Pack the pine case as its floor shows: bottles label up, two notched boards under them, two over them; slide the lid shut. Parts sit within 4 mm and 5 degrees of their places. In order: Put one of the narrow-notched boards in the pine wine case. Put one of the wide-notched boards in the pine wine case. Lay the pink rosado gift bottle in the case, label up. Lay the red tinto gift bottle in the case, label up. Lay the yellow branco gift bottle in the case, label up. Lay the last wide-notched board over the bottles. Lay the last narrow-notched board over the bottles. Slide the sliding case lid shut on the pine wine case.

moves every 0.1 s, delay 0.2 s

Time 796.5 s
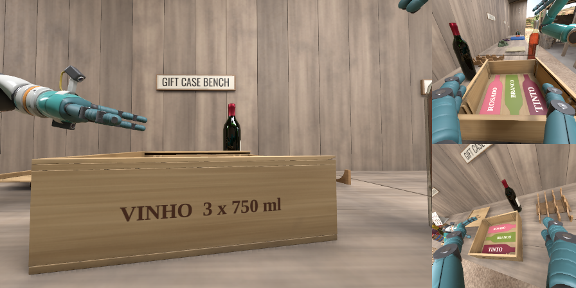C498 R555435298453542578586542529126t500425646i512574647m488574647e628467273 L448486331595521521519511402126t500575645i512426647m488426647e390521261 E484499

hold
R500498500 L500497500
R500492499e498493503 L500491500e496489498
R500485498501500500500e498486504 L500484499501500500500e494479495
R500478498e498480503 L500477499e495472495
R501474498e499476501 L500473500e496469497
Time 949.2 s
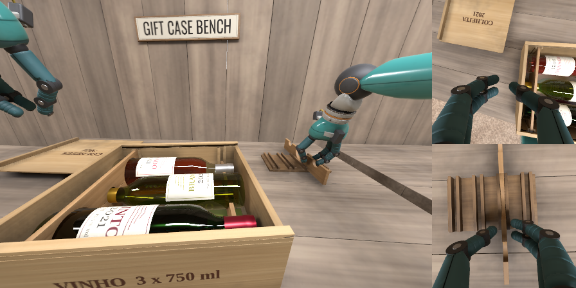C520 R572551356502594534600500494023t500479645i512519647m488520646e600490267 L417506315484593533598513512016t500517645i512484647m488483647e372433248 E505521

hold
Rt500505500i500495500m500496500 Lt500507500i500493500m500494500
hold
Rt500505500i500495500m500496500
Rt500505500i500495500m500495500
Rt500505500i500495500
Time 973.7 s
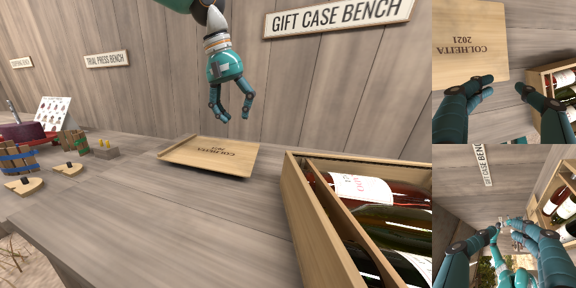C520 R608476240460500591501600500024t500479645i512520647m488520646e587507135 L505516352529595511586479453036t500527646i512474647m488474647e419437328 E546521

L456512541496498499500
L459516538497498499500
L461519536497498499500
L462520535497498499500
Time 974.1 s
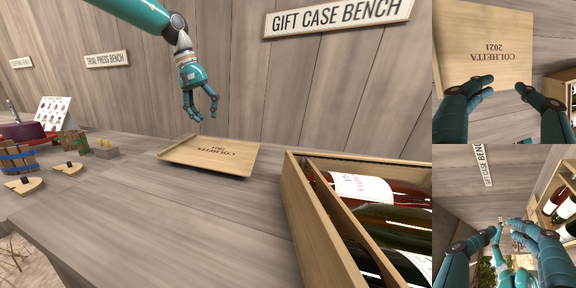C520 R608476240460500591501600500024t500479645i512520647m488520646e588506135 L485520370531595505587474458036t500527646i512474647m488474647e408443326 E546521

L463521534497498499500
L463522534497498499500
L464521533497498499500
L468519530498498499500e516515510
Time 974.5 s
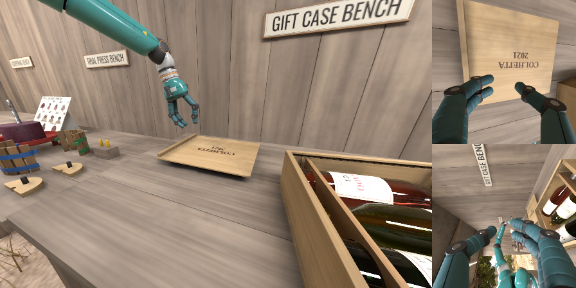C520 R609476240460500591501600500024t500479645i512520647m488520646e587506135 L468528386533594501587470462036t500527646i512474647m488474647e407448328 E546521

L476514522
L484508514500499500500
L492504507
hold
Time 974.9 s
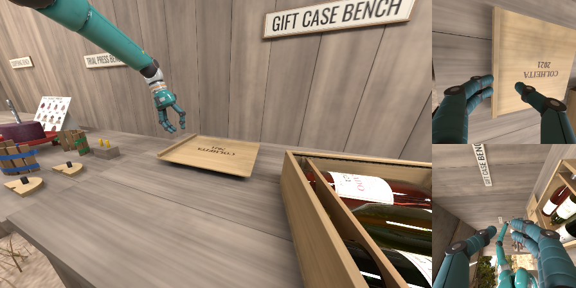C520 R608476240460500591501600500024t500479645i512520647m488520646e587506135 L454536398535594498588467465036t500527646i512474647m488474647e413455332 E546521

L500500500500500500500
hold
hold
L501507501t500495500i500504500m500504500
L503514501t500495499i500505499m500504499
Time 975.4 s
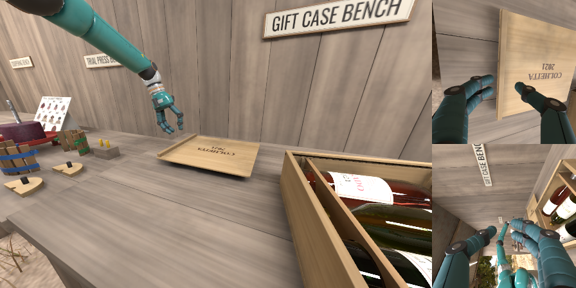C520 R609476240460500591501600500024t500479645i512520647m488520646e587506135 L452538399535594498588467466036t500527646i512474647m488474647e414457333 E546521

L505522501t500497500i500503500m500503500
L505525502t500495499i500505499m500504499
L504525501t500489497i500509498m500508498
L504520500500500499500t500501500i500499500m500501500
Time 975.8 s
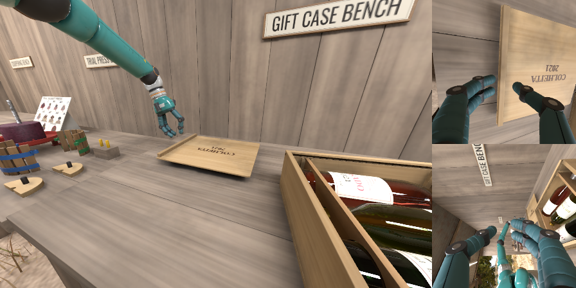C520 R609476240460500591501600500024t500479645i512520647m488520646e587507135 L453543400535594498588467466028t500523645i512478647m488477646e416460334 E546521

L503513500t500504501m500498501
L502508500i500495501
hold
hold
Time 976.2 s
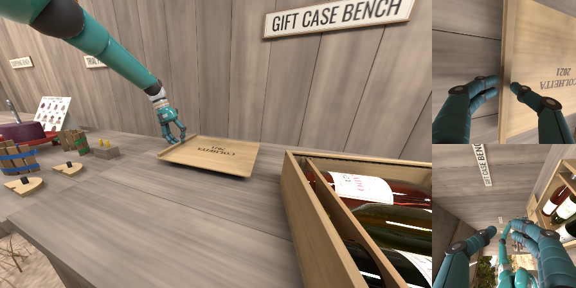C520 R608476240460500591501600500024t500479645i512520647m488520646e587506135 L455552400536593498588466466023t500520645i512480646m488480646e419465335 E546521

hold
L500501500t500496500i500505500m500505500
hold
L501501500t500495500i500505500m500505500
L501501500t500501500i500505500m500505500
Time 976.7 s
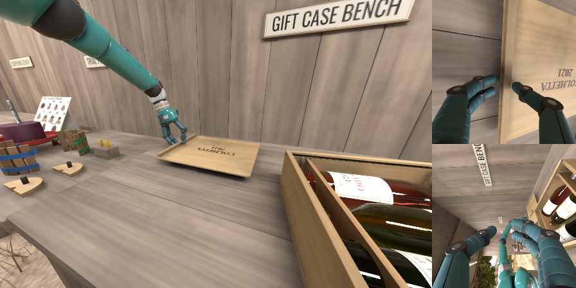C520 R608476240460500591501600500024t500479645i512520647m488520646e587506135 L455553400536593498588466466025t500522645i512479647m488480647e419466336 E546521

Lt500501500i500505500m500505500
L500501500i500505500m500505500
Li500505500m500505500
Li500505500m500501500
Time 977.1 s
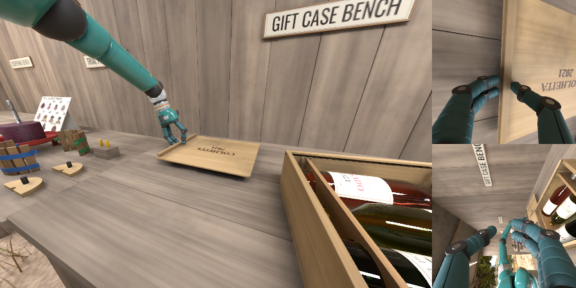C520 R609476240460500591501600500024t500479645i512520647m488520646e587506135 L456553400536593498588466466017t500520645i512486647m488486647e420466336 E546521

Li500506500
Lt500494498i500504498m500505498
Lt500482493i500512494m500514494
Lt500472486i500520489m500522490
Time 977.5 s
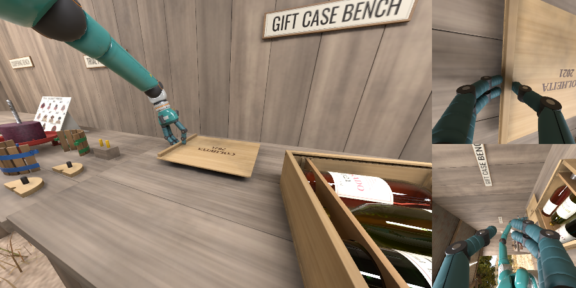C520 R608476240460500591501600500024t500479645i512520647m488520646e587506135 L456553400536593498588466466015t500521646i512490647m488488647e420466336 E546521

L500500500t500470484i500523488m500523488
Lt500470484
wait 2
L500498500499500499500
L500495500499500498500
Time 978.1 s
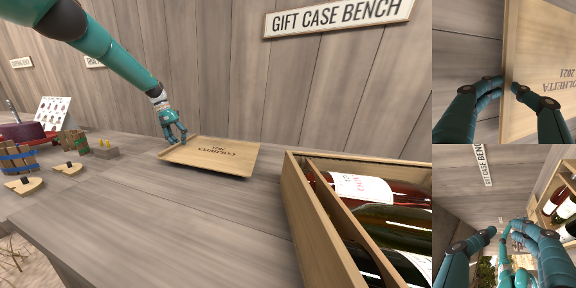C520 R608476240460500591501600500024t500479645i512520647m488520646e587506135 L456554400535594498588466466009t500518645i512492646m488491646e420466336 E546521

L499490500499500496500
L499484500498500495500
L499477500498500496500
L500472500498500496500
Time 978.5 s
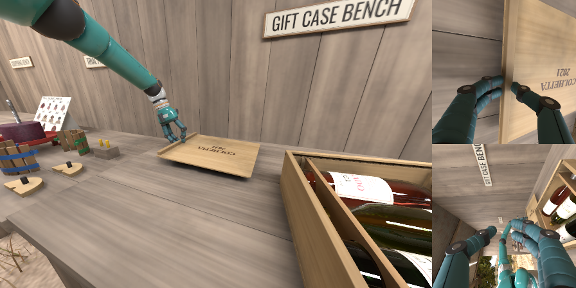C520 R608476240460500591501600500024t500479645i512520647m488520646e587506135 L456551400538593497587463466010t500518645i512492646m488491646e419466335 E546521

L500467500
L500465499
L500463499e495480495
L500464499
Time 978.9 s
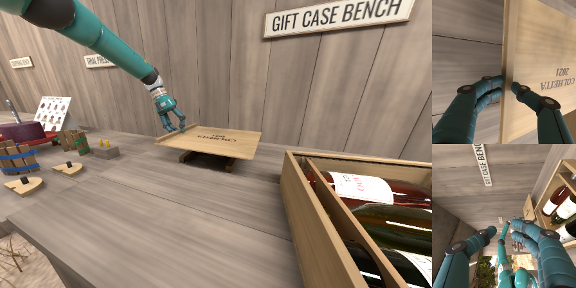C520 R608476240459500591501600500024t500479645i512520647m488520646e587506135 L455538400541591495586460467010t500519645i512492646m488491646e417462334 E546521

L501466500
L500469500
L500477500
L500486499
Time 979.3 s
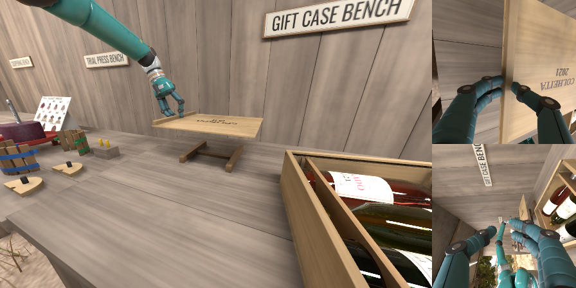C520 R609476240460500591501600500024t500479645i512520647m488520646e587506135 L455523400541591495586460467010t500519645i512492646m488491646e414454332 E546521

L500493500
hold
hold
L500499499500500498500
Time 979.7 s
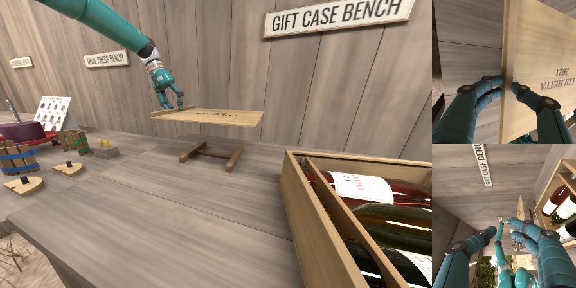C520 R609476240460500591501600500024t500479645i512520647m488520646e588506135 L455518400541591495586460467010t500519645i512492646m488491646e414452331 E546521

L500499499
hold
hold
Lm500521490
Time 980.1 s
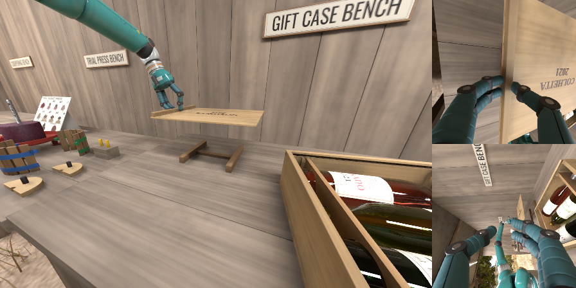C520 R608476240460500591501600500024t500479645i512520647m488520646e588506135 L455518400541591496585460467010t500519645i512492646m488491646e413451331 E546521

hold
L501500499
hold
L500499499
hold
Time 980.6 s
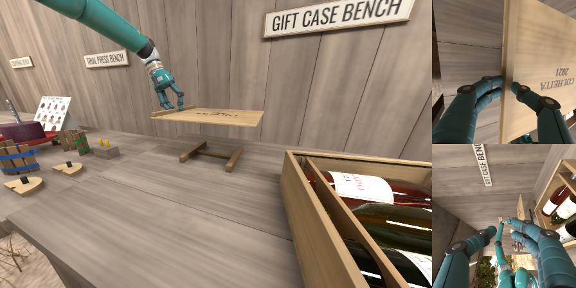C520 R608476240460500591501600500024t500479645i512520647m488520646e588506135 L456518400541591496585460467010t500519645i512492646m488491646e413452331 E546521

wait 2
B500498501
B501496501
B501494501
B501493502
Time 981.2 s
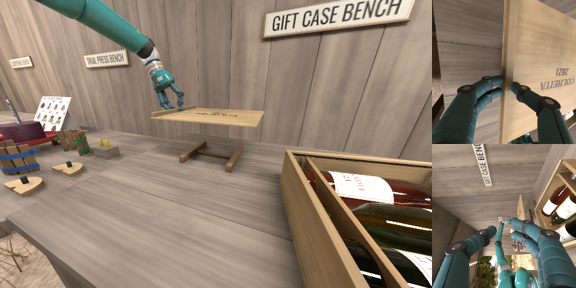C520 R608476240460500591501600500024t500479645i512520647m488520646e588506135 L456518400541591496585460467010t500519645i512492646m488491646e413451331 E546521

B502491503
B502489504
B502487504
B502486504
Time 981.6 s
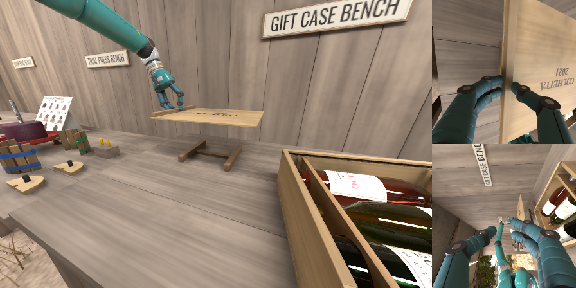C520 R608476240460500591501600500024t500479645i512520647m488520646e588506135 L456518400541591496585460467010t500519645i512492646m488491646e413451331 E546521

B503484504
B503483505
B504481506
B504479507
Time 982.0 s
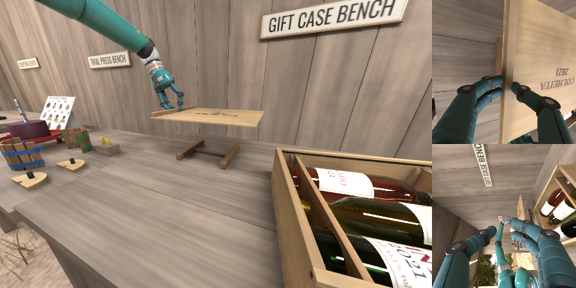C520 R608476240460500591501600500024t500479645i512520647m488520646e588506135 L456518400541591496585460467010t500519645i512492646m488491646e413451331 E546521

B504477507
B504476507
L500499499 B504475508
B505474508
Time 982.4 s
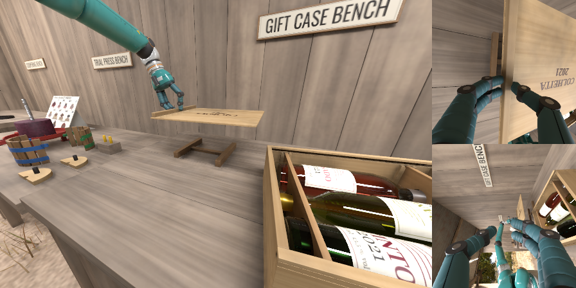C520 R608476240460500591501600500024t500479645i512520647m488520646e588506135 L456518400541591496585460467010t500519645i512492646m488491646e413451331 E546521

B505472508
B505470509
Lt500469483i500521489 B505469510
B506468510
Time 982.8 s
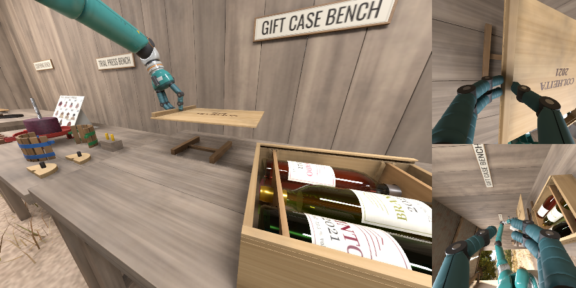C520 R608476240460500591501600500024t500479645i512520647m488520646e588506135 L456518400541591496585460467010t500519645i512492646m488491646e413451331 E546521

B506467510
B506466510
B507465510
B507464511
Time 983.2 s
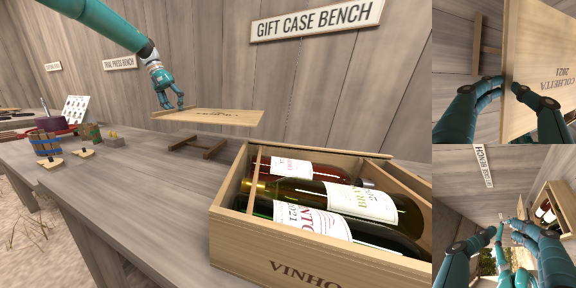C520 R608476240460500591501600500024t500479645i512520647m488520646e588506135 L456518400541591496585460467010t500519645i512492646m488491646e413451331 E546521

B507463511
L500499500499500499500 B506463511
L500499499 B507462512
B507461512
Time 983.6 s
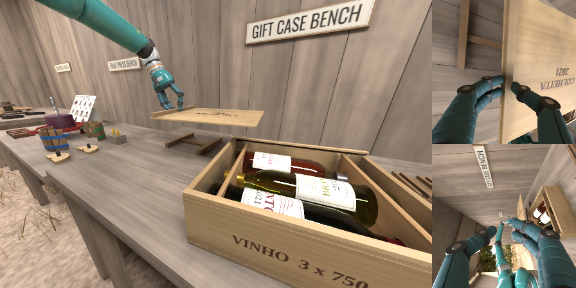C520 R608476240460500591501600500024t500479645i512520647m488520646e588506135 L456518400541591496585460467010t500519645i512492646m488491646e413451331 E546521

L500499500 B507461512
B507460512
B507460512
B507460512
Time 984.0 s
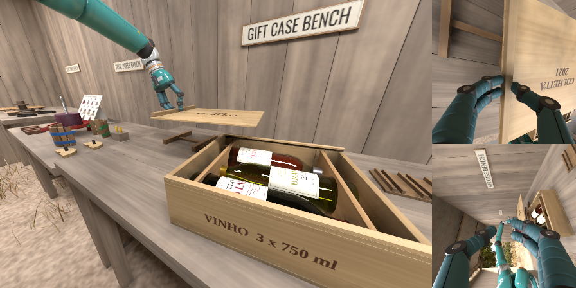C520 R609476240460500591501600500024t500479645i512520647m488520646e587506135 L456518400541591495585460467010t500519645i512492646m488491646e414452331 E546521

B508460512
Lt500469482m500520491 B508459512
B507459513
B507459513
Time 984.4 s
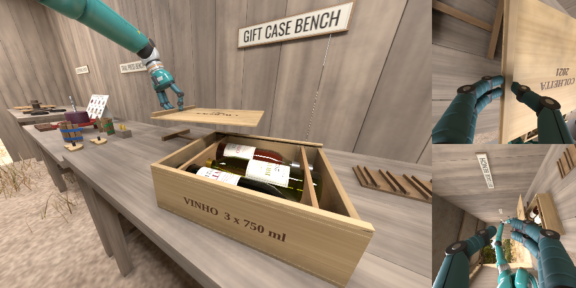C520 R608476240460500591501600500024t500479645i512520647m488520646e588506135 L456518400541591495585460467010t500518645i512492646m488491646e414452331 E546521

B508459512
B508460512
B507460512
B507460512
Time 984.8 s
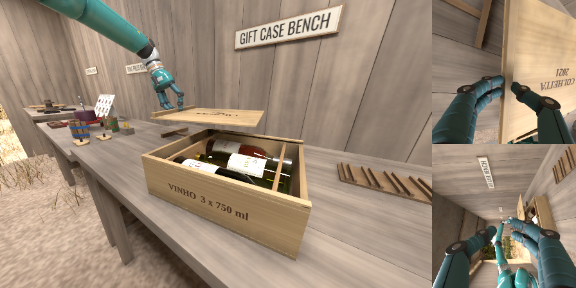C520 R608476240459500591501600500024t500479645i512520647m488520646e588506135 L456518400541591495585460467010t500518645i512492646m488491646e414452332 E546521

B507461512
B507462512
B507462512
B507463511
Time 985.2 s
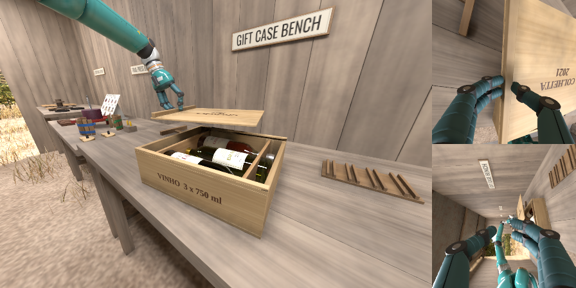C520 R608476240459500591501600500024t500479645i512520647m488520646e590506134 L456518400541591495585460467010t500518645i512492646m488491646e415452330 E546521

B507463511
B506464511
B506465510
B506467510
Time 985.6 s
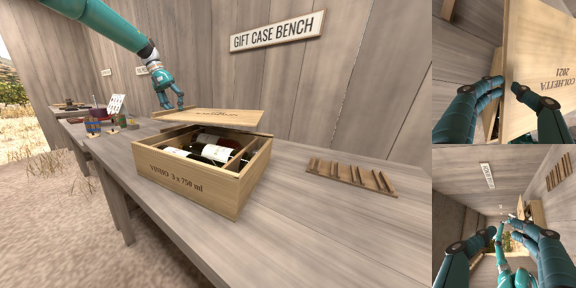C520 R608476240459500591501600500024t500479645i512520647m488520646e588506135 L456518400541591495585460467010t500518645i512492646m488491646e414452331 E546521

B506468510
B506469510
B505470509
B505471509
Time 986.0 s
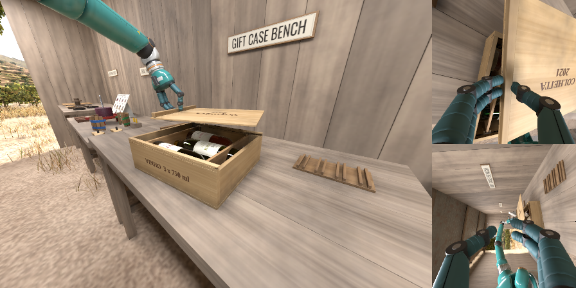C520 R609476240459500591501600500024t500479645i512520647m488520646e588506135 L456518400541591495585460467010t500518645i512492646m488491646e414452331 E546521

B505472508
B505473508
B504475507
B504476507
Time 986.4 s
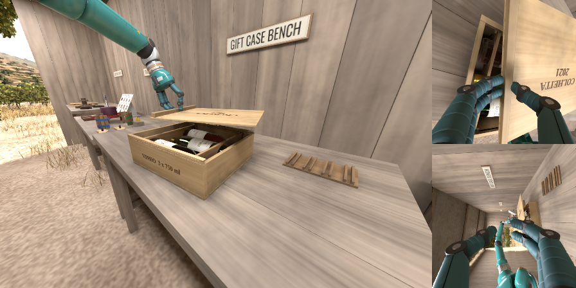C520 R608476240459500591501600500024t500479645i512520647m488520646e588506135 L456518400541591495585460467010t500518645i512492646m488491646e414452331 E546521

B504478507
B504480507
B503482506
B503483505
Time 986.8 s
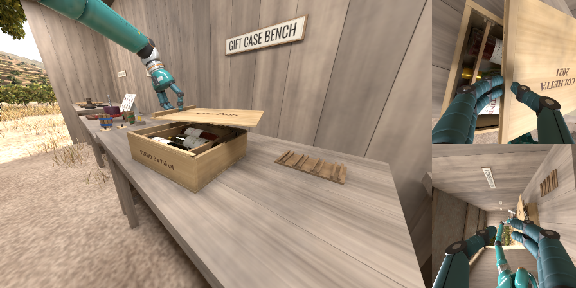C520 R608476240459500591501600500024t500479645i512520647m488520646e588506135 L456518400541591495585460467010t500518645i512492646m488491646e414452331 E546521

B503484504
B502486504
B502488504
B502490503
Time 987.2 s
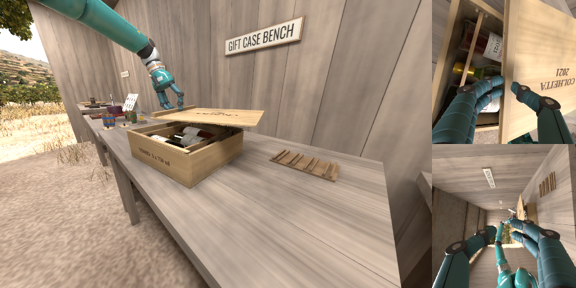C520 R608476240459500591501600500024t500479645i512520647m488520646e588506135 L456518400541591495585460467010t500518645i512492646m488491646e414452331 E546521

B502492502
B501494502
B501495502
B500497501
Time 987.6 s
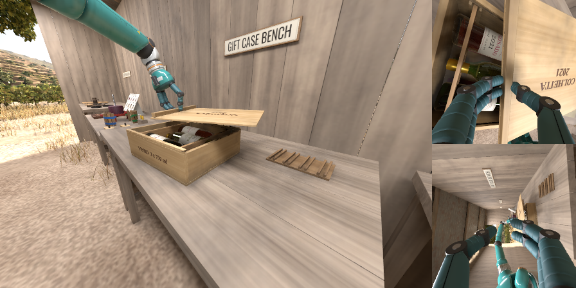C520 R609476240459500591501600500024t500479645i512520647m488520646e587506135 L456518400541591495585460467010t500518645i512492646m488491646e414452331 E546521

hold
hold
hold
hold
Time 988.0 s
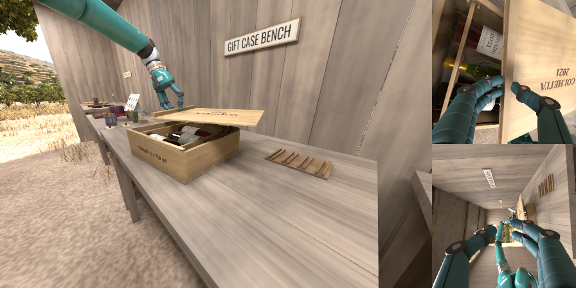C520 R609476240459500591501600500024t500479645i512520647m488520646e587506135 L456518400541591495585460467010t500518645i512492646m488491646e413452331 E546521

hold
hold
hold
hold
hold
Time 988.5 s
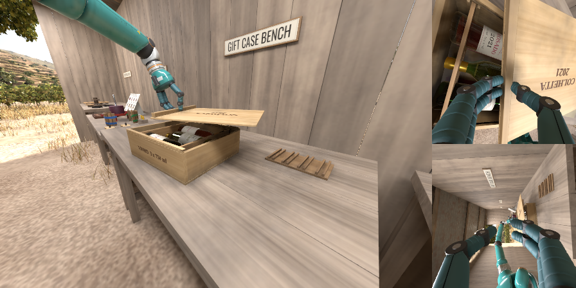C520 R608476240460500591501600500024t500479645i512520647m488520646e588506135 L456518400541591495585460467010t500518645i512492646m488491646e414452331 E546521

L503499497500498499500
L506500494499495499500
L511500489499491498500
L516501485499488498500
L519500482500486499500
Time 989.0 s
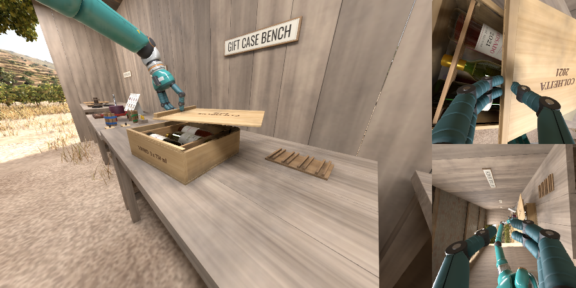C520 R609476240460500591501600500024t500479645i512520647m488520646e588506135 L458518398541591497587460472010t500518645i512492646m488491646e412451330 E546521

L520501481500485499500
L520501481499484498500
L521501482499484498500
L521501482499485498500
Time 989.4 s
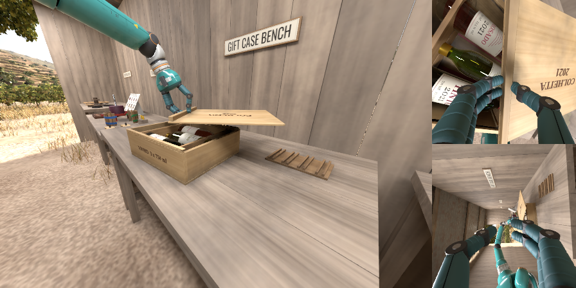C520 R609476240459500591501600500024t500479645i512520647m488520646e588506135 L466519391541591506591460491010t500518645i512492646m488491646e405448326 E546521

L520501481499485498500
L520501481499484499500i500520490
L521501481500484499500
L521501481500484498500
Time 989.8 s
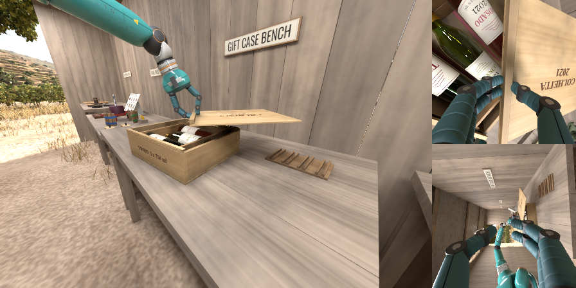C520 R609476240459500591501600500024t500479645i512520647m488520646e588506135 L475520383539591515590459512010t500518645i512492646m488491646e401446324 E546521

L521501482500484498500
L521501482500485498500
L521501482500485498500
L521501482500484498500
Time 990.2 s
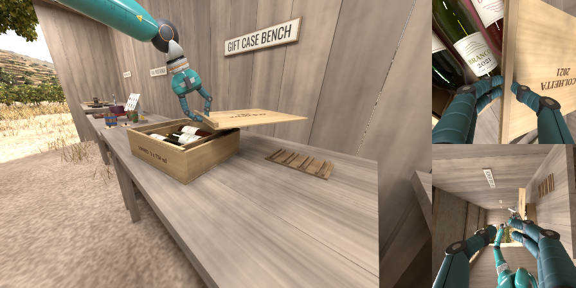C520 R608476240459500591501600500024t500479645i512520647m488520646e588506135 L484521376535591524585459533010t500518645i512492646m488491646e403445324 E546521

L521501481500484498500
L520501482500484498500
L520501482500484499500
L521502482500484499500e528492507
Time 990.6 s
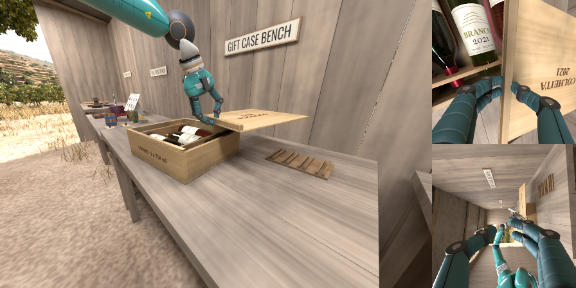C520 R608476240460500591501600500024t500479645i512520647m488520646e588506135 L493522368529590531575458551010t500518645i512492646m488491646e409443327 E546521

L521502482500485499500e531491506
L521501482500485499500
L520501482501484499500
L520501482501484498500
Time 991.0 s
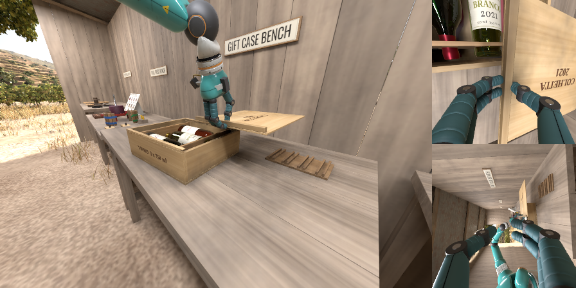C520 R609476240460500591501600500024t500479645i512520647m488520646e588506135 L502523360521591536561459568010t500518645i512492646m488491646e420439329 E546521

L521501482501484498500
L521501482501484499500
L521501482500485500500
L520502482500485499500e539496496
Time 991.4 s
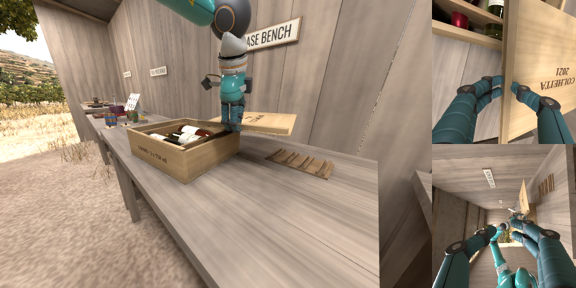C520 R608476240460500591501600500024t500479645i512520647m488520646e588506135 L511523352513590541543458580010t500518645i512492646m488491646e435437331 E546521

L521502483501484499500
L521501483501484499500
L521502483501485500500
L521501483501485500500
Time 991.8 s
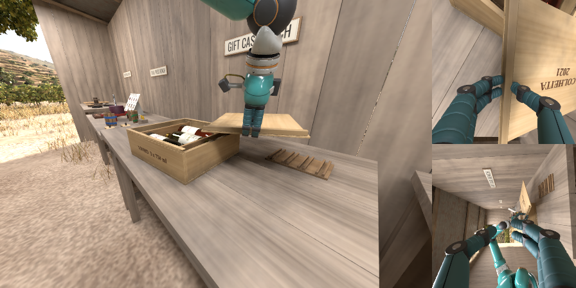C520 R608476240459500591501600500024t500479645i512520647m488520646e588506135 L520525344504591542522459588010t500518645i512492646m488491646e451436330 E546521

L521501483501485499500
L520501482501485499500
L521501482501485500500
L521501483502485500500
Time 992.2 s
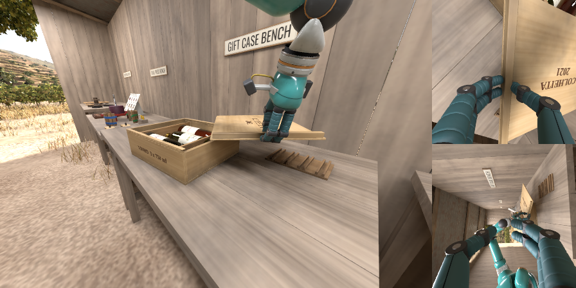C520 R608476240460500591501600500024t500479645i512520647m488520646e587506135 L529526337495591541502459591010t500518645i512492646m488491646e466438327 E546521

L521502483502485500500e532505485
L521502483501485500500e530506484
L521501483501484500500e529507484
L521501483501484500500e528508483
